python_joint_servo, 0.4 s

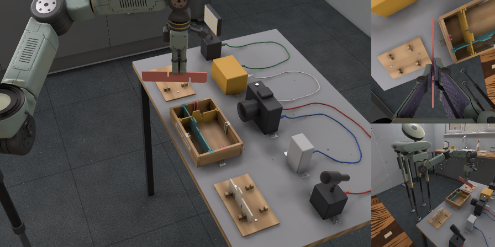R joints -69 113 86 83 66 96 0, 728 225 153, 0 -2 -100, -27 -96 2, 3. Torso joints 583. Camera 453 -882 1029, 19 69 -70, 97 -25 2
arm.servo_j([-1.206, 1.975, 1.504, 1.444, 1.155, 1.678, -0.007])
arm.gripper.move(0.003)
torso.move(0.583)

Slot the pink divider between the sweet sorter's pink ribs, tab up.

arm.servo_j([-1.142, 1.985, 1.508, 1.453, 1.132, 1.664, -0.604])
arm.gripper.move(0.000)
